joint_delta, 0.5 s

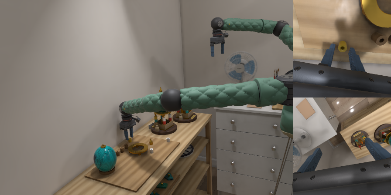R joints 119 40 -95 102 -66 98 -117, 727 -142 1329, 0 0 -100, 0 100 0, 110. L joints 90 45 -111 57 102 -71 20, 963 552 868, 0 0 -100, -16 99 0, 36. Torso joints 702. Base. Camera -373 1497 1644, 73 -62 -30, -67 -74 -9

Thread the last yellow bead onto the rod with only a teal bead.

L485495505490497509496501 B500500500
